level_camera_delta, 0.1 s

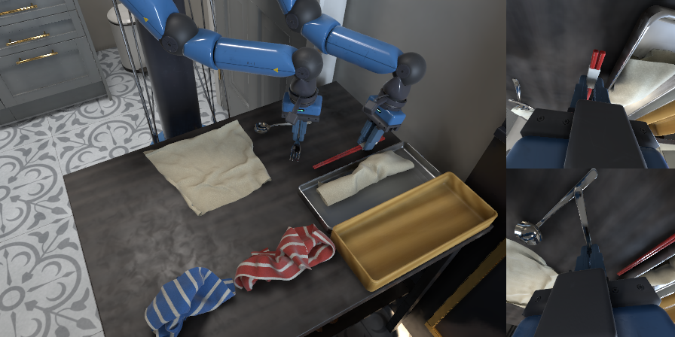R 119 740 759, 0 100 0, 98 0 -19, 7. L 301 753 740, -27 95 -14, 46 0 -89, 16. Base. Camera 790, 0 76 65, 100 1 0

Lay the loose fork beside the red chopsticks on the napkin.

R473498491500513500498 L496485503500500500494 B500500500
